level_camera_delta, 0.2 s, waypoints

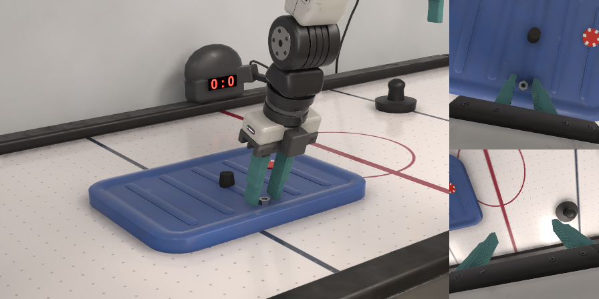R 392 175 1273, 0 100 0, 82 0 57, 110. L 51 417 1072, -20 94 28, 82 0 57, 32. Camera 454, -1 31 95, 100 2 0

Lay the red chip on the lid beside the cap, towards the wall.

R500500500500500500500 L501487504
